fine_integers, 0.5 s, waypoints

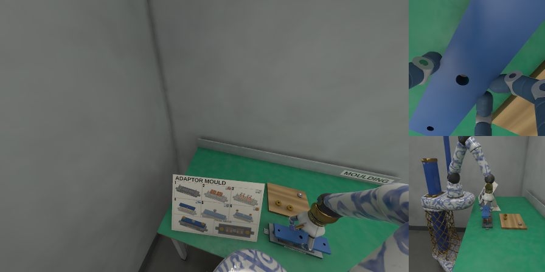R 387 -86 97, -4 -1 -100, 98 22 -4, 42, tips 0 -46 146, 9 17 141, -12 17 141. Base. Camera 15 192 812, 68 37 -63, 48 -88 0
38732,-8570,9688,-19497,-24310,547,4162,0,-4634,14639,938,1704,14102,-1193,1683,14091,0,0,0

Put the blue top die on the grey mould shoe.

40199,-8753,9331,-19493,-24293,553,2671,0,-1112,13530,543,-902,13202,-700,-424,13391,-3,-12,0
